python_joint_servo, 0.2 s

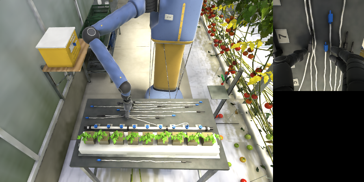R joints 87 41 -123 93 -58 -1 -40, 729 -316 814, -7 0 -100, -100 -3 7, 73, tips 0 -48 177, 15 47 178, -15 47 178. Torso joints 859. Base. Camera 1507 -84 2056, -63 -13 -77, -15 99 -4
arm.servo_j([1.517, 0.708, -2.141, 1.620, -1.008, -0.022, -0.697])
arm.gripper.move(0.073)
arm.move_thumb(0.000, -0.048, 0.177)
arm.move_index(0.015, 0.047, 0.178)
arm.move_middle(-0.015, 0.047, 0.178)
torso.move(0.859)
base.move(0.000, 0.000, 0.000)

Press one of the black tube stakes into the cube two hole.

arm.servo_j([1.528, 0.706, -2.136, 1.621, -1.015, -0.027, -0.694])
arm.gripper.move(0.052)
arm.move_thumb(0.000, -0.038, 0.162)
arm.move_index(0.015, 0.035, 0.160)
arm.move_middle(-0.015, 0.034, 0.160)
